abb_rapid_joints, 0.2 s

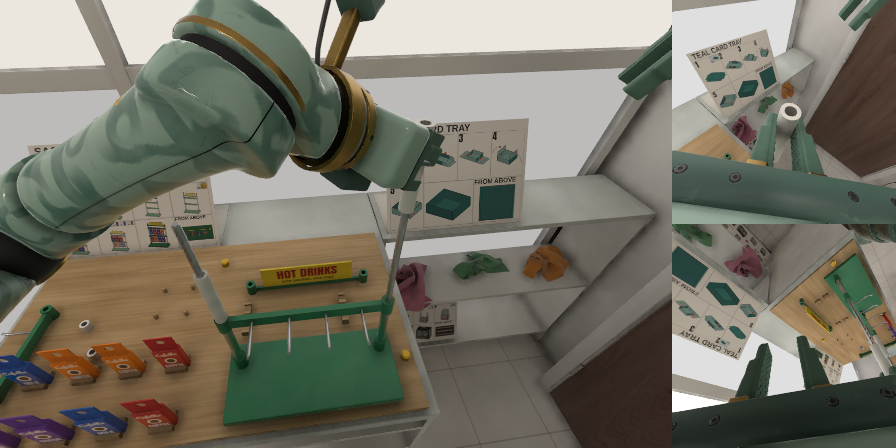R joints 115 69 -74 86 -120 132 -81, 444 -405 514, 28 31 -91, -84 53 -8, 30. L joints 83 10 -61 120 76 -90 72, 391 -133 471, 48 -74 -47, -84 -54 -2, 17. Torso joints 445. Base. Head -7 42. Camera 117 -11 629, 73 -9 -68, -12 -99 0
T_ROB_R: MoveAbsJ [115.4,69.0,-73.9,86.3,-120.1,132.4,-81.2], vmax, fine, tool0;
T_ROB_R: g_MoveTo 29.8;
T_ROB_L: MoveAbsJ [83.4,9.6,-60.8,120.4,75.8,-90.1,71.7], vmax, fine, tool0;
T_ROB_L: g_MoveTo 16.7;
Set_torso [445.1];
Set_base [0.0,0.0,0.0];
Set_head [-7.2,42.5];

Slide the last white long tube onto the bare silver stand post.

T_ROB_L: MoveAbsJ [83.1,9.5,-60.9,120.5,75.5,-90.0,71.7], vmax, fine, tool0;
T_ROB_L: g_MoveTo 0.3;
Set_base [0.2,0.0,0.0];
